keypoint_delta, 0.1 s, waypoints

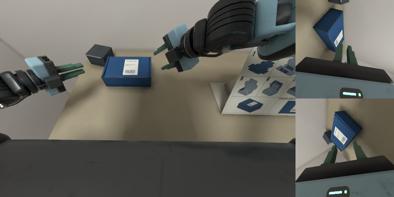R 50 244 310, -48 73 49, 51 68 -53, 50. L -261 268 290, 58 33 74, 20 -94 27, 14. Base. Head 1 60. Camera 447, 0 86 51, 100 0 0

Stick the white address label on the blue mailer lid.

R499502500500500501501499501 L499501501500500499500500499 B500500500 E503499
